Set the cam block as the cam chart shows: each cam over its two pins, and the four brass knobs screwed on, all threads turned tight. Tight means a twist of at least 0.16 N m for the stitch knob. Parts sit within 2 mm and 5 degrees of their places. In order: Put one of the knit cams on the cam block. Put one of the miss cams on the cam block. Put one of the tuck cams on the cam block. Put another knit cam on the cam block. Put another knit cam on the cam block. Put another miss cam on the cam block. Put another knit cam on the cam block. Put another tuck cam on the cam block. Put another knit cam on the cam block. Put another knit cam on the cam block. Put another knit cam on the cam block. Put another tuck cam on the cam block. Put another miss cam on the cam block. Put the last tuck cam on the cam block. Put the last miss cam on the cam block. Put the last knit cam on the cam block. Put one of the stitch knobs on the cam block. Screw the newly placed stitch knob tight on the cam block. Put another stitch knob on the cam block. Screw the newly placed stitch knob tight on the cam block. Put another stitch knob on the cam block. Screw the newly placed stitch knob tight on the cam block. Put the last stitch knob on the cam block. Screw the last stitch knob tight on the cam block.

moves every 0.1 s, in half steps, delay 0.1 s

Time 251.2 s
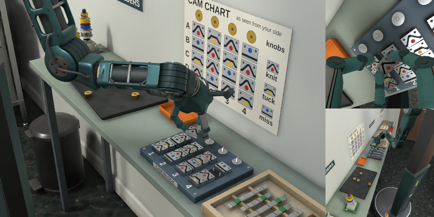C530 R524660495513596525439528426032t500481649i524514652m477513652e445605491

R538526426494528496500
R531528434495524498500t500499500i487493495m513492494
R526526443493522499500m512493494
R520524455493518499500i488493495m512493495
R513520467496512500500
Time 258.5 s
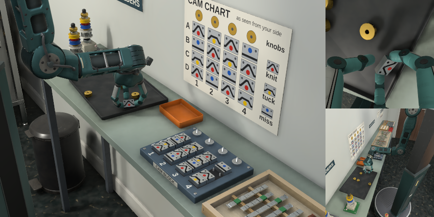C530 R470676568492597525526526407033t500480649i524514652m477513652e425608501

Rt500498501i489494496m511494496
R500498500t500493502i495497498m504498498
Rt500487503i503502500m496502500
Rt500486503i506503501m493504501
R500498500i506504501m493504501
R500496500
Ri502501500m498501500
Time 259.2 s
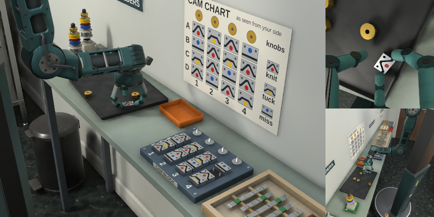C530 R470675568492597525526526407052t500465652i530517653m470517653e425608501

hold
hold
R500496500t500501500i499500500m501500500
R500490500t500502499i497498499m503498499
R500482500t500502500i498499500m502499500
R500476500i498499499m503498499
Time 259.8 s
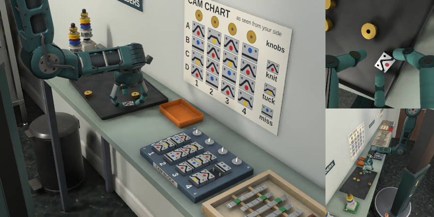C530 R470673568492597525526526407050t500466652i529517652m471517652e425608501

R500478500t500502500i498499500
R500486500500502500500t500500501i499500500m501500500
Rt500502500i498499500m502499500
R501502502502502499500t500501500i500500501m500500501
R503504501502502499500
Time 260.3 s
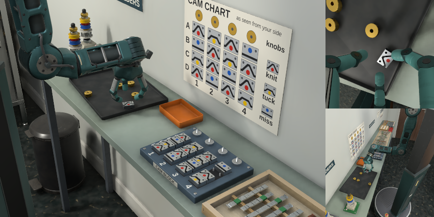C530 R470670568493596525525526407046t500468652i527516652m473515652e424608500

R503504501500504500500
hold
R500502500
hold
hold
R495504504499498498500
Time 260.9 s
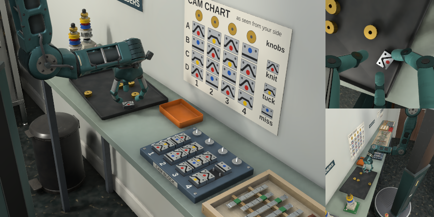C530 R470670568494597525523526406047t500468652i528516653m473516653e424608500

R495508507499496498500
R496516506
R499520503
R500520500
R500516500
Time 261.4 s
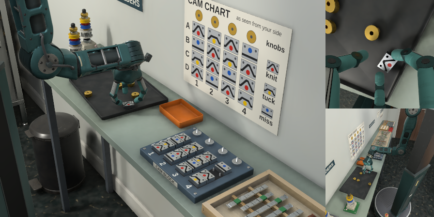C530 R469674569494597525525526407047t500468652i528516653m473516653e425608501

R500510500
hold
hold
R500502500t500505500i495497500m505497500
hold
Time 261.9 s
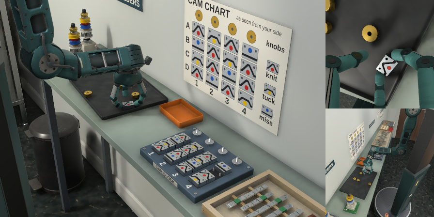C530 R469676569494597525525526407043t500471652i526515653m474515653e425608501

Rt500505500
R500502500t500502499i495497498m504497498
Rt500505498i490494496m509495496
Rt500500501i497498499m502499499
R500492500t500499501m502499500
R500482500i497498500
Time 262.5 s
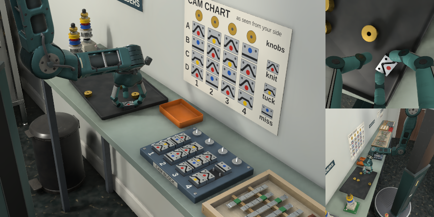C530 R469676569494597525525526407038t500475652i525514653m476514653e425608501

R500468500
R500462500i496498499m504498499
R500474500i496497499m505497499
hold
Ri495497498
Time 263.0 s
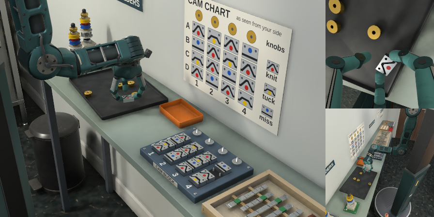C530 R469669569494597525525526407039t500474652i525514653m475514653e424608500

Ri494497498m505497498
R502498499m506497498
R508490494501502502500i494496498
R515484486501506502500m506496497
R524478475502510504500i493496497m507496497
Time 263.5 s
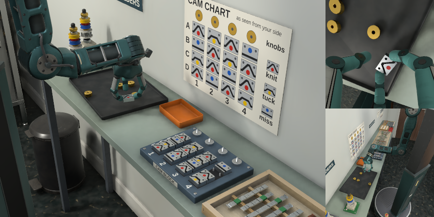C530 R471667568494596526523526406038t500474652i524514653m476514653e424608500

R529474468502512504500
R538472460502516504500
R543472451502520504500i492496497m507496497
R551474440500522504500m508496497
R557478433498526505500i492495497
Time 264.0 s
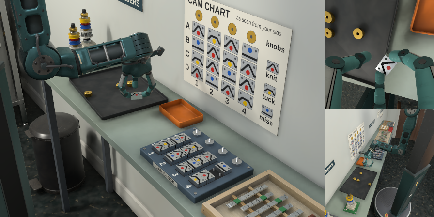C530 R481660556494596528507529404038t500474652i524514653m476514653e424608500

R562482426497530504500
R566486420499532503500m508495497
R569490414499534503500i491495496
R570492409498536501500m509495497
R570494405497536499500i490494496
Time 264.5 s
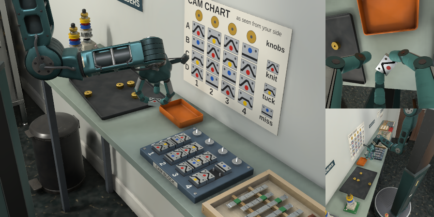C530 R499657534500596529477528407038t500474652i524514653m476514653e429608500

R568498401497538499500
R567500399497538499500m510494496
R565504400499536498500
R563506401498534496500i490494496
R560508403498534496500m511494496
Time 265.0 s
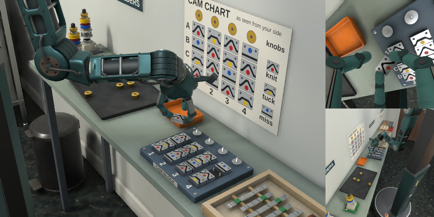C530 R517657507510596527448529420038t500474652i524514653m476514653e438607495

R555512407498532496500
R551516411496530497500i489494496
R543520419496530497500
R538522426495528498500m512493495
R532526436495524498500i489493496
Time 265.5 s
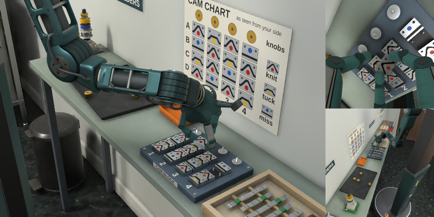C530 R530662484519596522428529437038t500474652i524514653m476514653e447604488

R526526443495520498500
R517522456496516500500i488493496
R512518470496512500500m512493495
R507510483
Ri487493495m513493495
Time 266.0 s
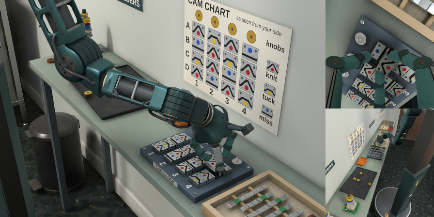C530 R535668473522596516420527446037t500474652i524514653m476514653e451602485

hold
hold
Ri487492494
Rm513492494
R498508501497502499500
R498516501494504501500m514492494
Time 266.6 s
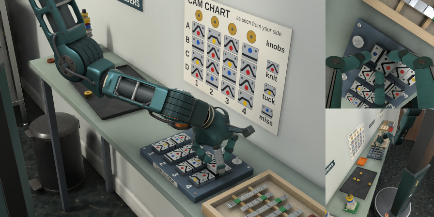C530 R535668473523596515420527446037t500474652i524514653m476514653e451602485

R499516503i486492494
R501514502
R501516502
R501516502
Rm514492495
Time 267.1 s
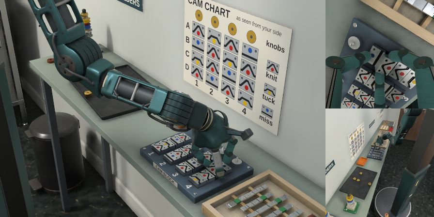C530 R534671473522597512419525446037t500474652i524514653m477513652e451602485

hold
Ri486492494
Ri485492494m515491495
hold
R502504504
R502498504
R502492504
R501488502i485491494m516491494
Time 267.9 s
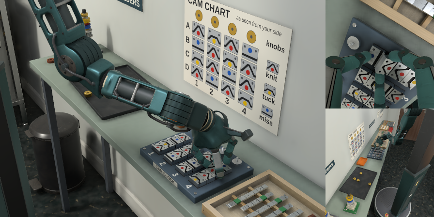C530 R534670473522597513419525446037t500474652i523514653m476514653e451602485

R500490500
Rm516491493
R500498500i484491493
hold
Rm516491492
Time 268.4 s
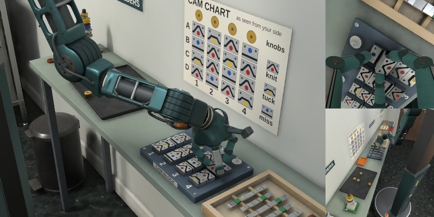C530 R534669473522597513419525446037t500474652i524514653m477513653e450602486

hold
R498494505502498499500i483490493
R493486517502494499500m516491492
R486480531502490499500
R480476543504486500500
R475474554504480500500m517490492
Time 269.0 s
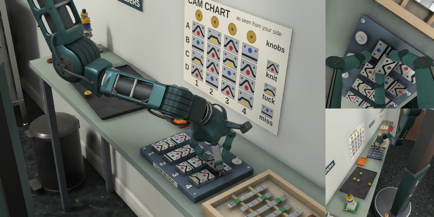C530 R532665479522596516423527442037t500474652i524514653m477513653e447604488

R468472564504476500500i482490492
R462476574503474501500
R457480581504474503500
R451484588504472503500
R446488590502468504500i482489492
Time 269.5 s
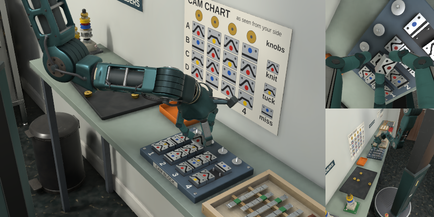C530 R523659497517596522437528427037t500474652i524514653m477513653e439606494

R441492595502466504500i481489491
R438494598502466504500
R437498599501464502500
R434500598501462502500
R431504597503462501500
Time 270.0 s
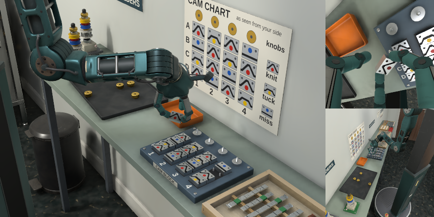C530 R506658523507596526463527411037t500474652i524514653m477513653e429608499

R432506595503464501500
R432508590503464501500i480489491
R433510587502466499500m518490491
R437514581504468498500i480489490
R440516573504470498500
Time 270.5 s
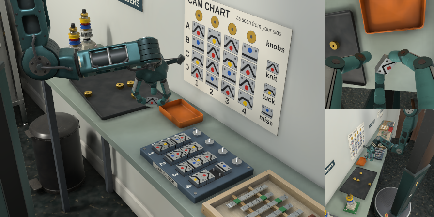C530 R488660548498596527494527404037t500474652i523514653m477513653e423608500

R445520566503472496500
R450524557501476497500
R455526550501480497500
R463526542500484496500i480488490
R471524532498486496500
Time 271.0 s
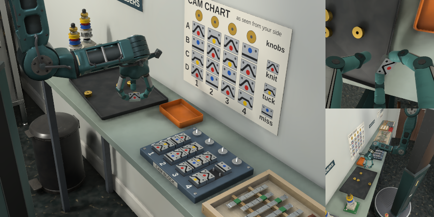C530 R474666563494596527517527405037t500474652i523513652m477514653e423608500

R477520522499490498500m519489491
R486512513499494498500
R494506505
hold
Rm519489490
